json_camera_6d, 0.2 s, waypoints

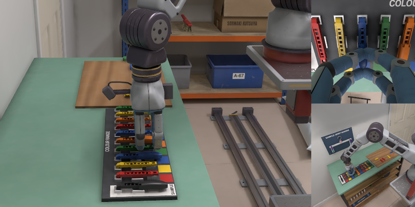R -15 86 1003, 2 92 38, -10 -38 92, 0, tips 18 -2 144, 18 7 145, -18 4 144, -18 -4 144. Base. Camera 511, 2 -92 -38
{"arm": {"position": [-0.015, 0.086, 1.003], "rotation": [-0.995, 0.055, -0.084, -0.099, -0.380, 0.920], "gripper": 0.000, "thumb": [0.018, -0.002, 0.144], "index": [0.018, 0.007, 0.145], "middle": [-0.018, 0.004, 0.144], "ring": [-0.018, -0.004, 0.144]}, "base": [0.000, 0.000, 0.000]}

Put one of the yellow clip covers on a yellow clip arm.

{"arm": {"position": [-0.016, 0.079, 1.006], "rotation": [-0.990, 0.072, -0.124, -0.142, -0.379, 0.914], "gripper": 0.000, "thumb": [0.019, 0.024, 0.125], "index": [0.018, -0.034, 0.113], "middle": [-0.018, -0.035, 0.113], "ring": [-0.018, 0.035, 0.113]}, "base": [0.000, 0.000, 0.000]}
